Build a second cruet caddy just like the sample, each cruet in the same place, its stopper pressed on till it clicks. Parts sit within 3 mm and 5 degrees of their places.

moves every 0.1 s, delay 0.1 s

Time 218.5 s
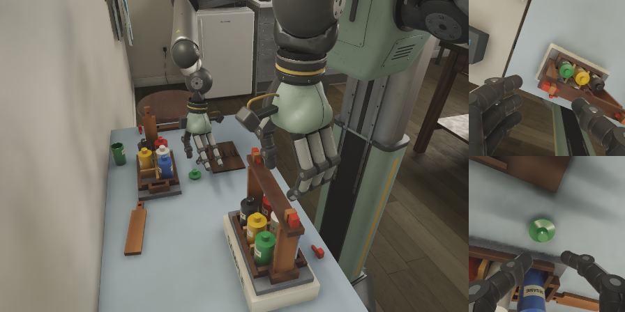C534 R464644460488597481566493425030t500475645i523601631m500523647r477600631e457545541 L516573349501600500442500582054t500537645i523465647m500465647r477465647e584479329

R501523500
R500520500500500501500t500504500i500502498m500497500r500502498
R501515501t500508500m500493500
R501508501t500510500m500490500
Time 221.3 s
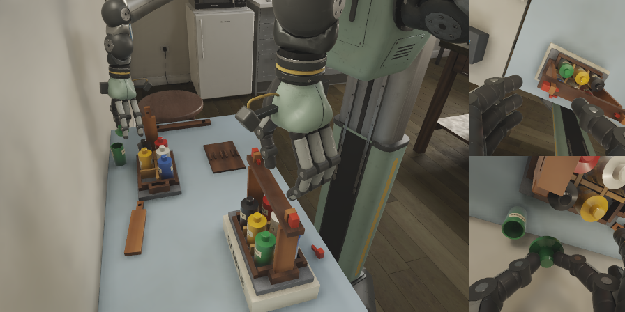C534 R403621475488597481567494426011t500485644i523578645m500513646r477578645e456531544 L516573350501600500442500582054t500537645i523465647m500465647r477465647e584479329

R486516512
R495514504
R501510500e497501494
hold
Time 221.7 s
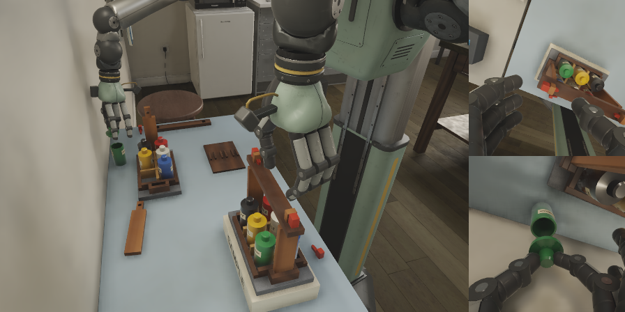C534 R397629479488598481567494426011t500485644i523578645m500513646r477578645e455533542 L516573350501600500442500582054t500537645i523465647m500465647r477465647e584479329

hold
hold
R501499501
hold
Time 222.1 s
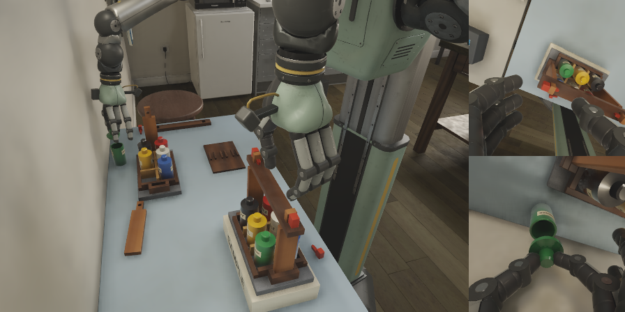C534 R397629479488597481567494426011t500485644i523578645m500513646r477578645e455533542 L516573350501600500442500582054t500537645i523465647m500465647r477465647e584479329

R501500500
R502502500501500500500
R503504501502500500500
R502505501
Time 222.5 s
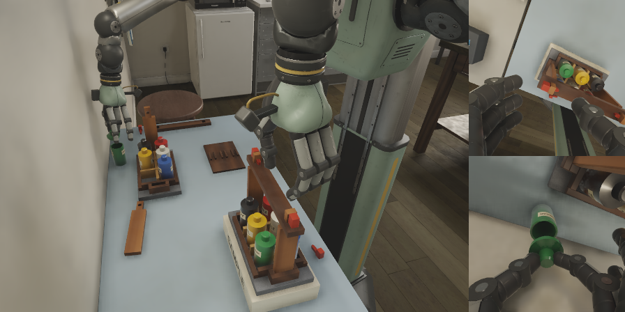C534 R398630479488598483567495426011t500485644i523578645m500513646r477578645e455533541 L516573350501600500442500582054t500537645i523465647m500465647r477465647e584479329

R502505501501500500500
R502504501
R502504501
R502504500
